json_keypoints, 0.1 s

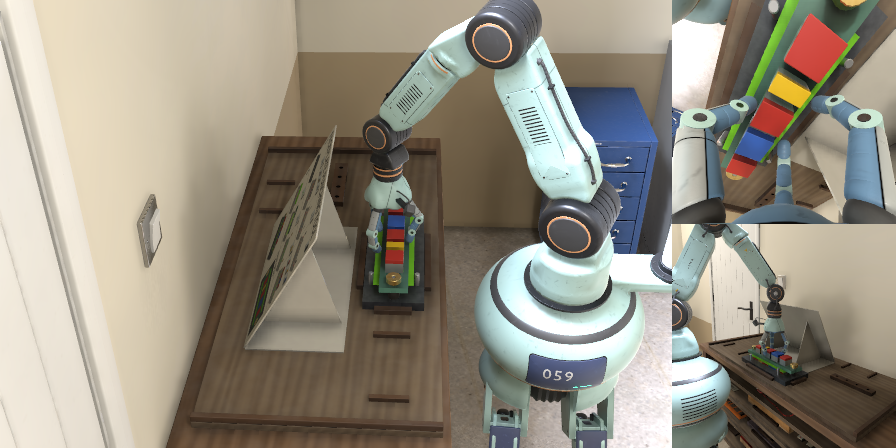R -183 -352 93, 0 1 -100, 1 -100 -1, 69, tips 0 -43 146, 37 21 147, -36 21 146. Base. Camera 1344 -292 1165, -82 -9 -56, -9 100 -3
{"arm": {"points": [-183.7, -353.5, 213.4, -183.8, -307.6, 93.9, -182.8, -396.5, 92.8], "thumb": [0.0, -42.6, 146.4], "index": [36.8, 21.5, 146.5], "middle": [-36.4, 21.0, 146.5]}, "base": [0.0, 0.0, 0.000]}

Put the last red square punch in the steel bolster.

{"arm": {"points": [-183.8, -353.0, 238.1, -184.0, -302.1, 118.6, -182.9, -401.1, 117.5], "thumb": [0.0, -47.6, 146.4], "index": [41.8, 24.5, 146.5], "middle": [-41.4, 24.0, 146.5]}, "base": [-0.1, 0.0, 0.000]}
